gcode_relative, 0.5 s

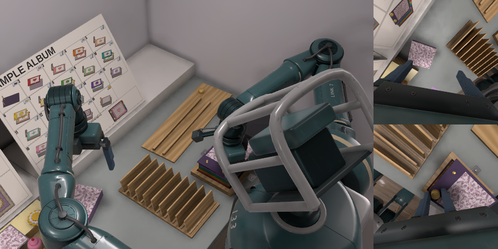R 305 -192 68, 1 1 -100, 82 -58 0, 28. L 545 76 154, -13 -3 -99, -84 -53 13, 110. Base. Camera -120 503 1037, 45 -55 -70, -77 -63 0

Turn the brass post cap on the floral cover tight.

T1 G91 G1 X0.0 Y0.0 Z0.0 A0.0 B0.0 C0.2 S16.0
